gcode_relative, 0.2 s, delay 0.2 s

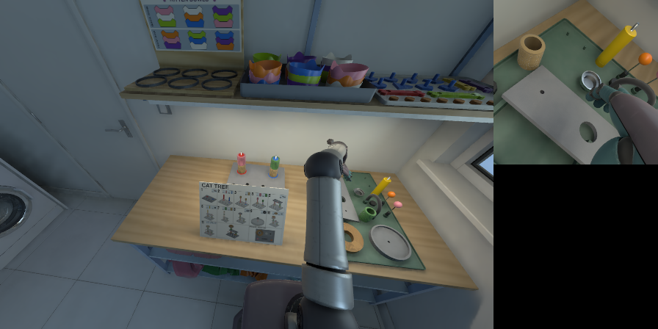R 709 -246 171, 8 22 -97, 16 -97 -20, 96, tips 15 -34 109, 21 127 110, 4 128 111, -12 128 107, -30 123 86. Base. Camera 26 162 861, 72 8 -69, 11 -99 0

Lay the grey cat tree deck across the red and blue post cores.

G91 G1 X-4.2 Y-19.8 Z-30.8 A0.1 B1.1 C-1.7 S96.0
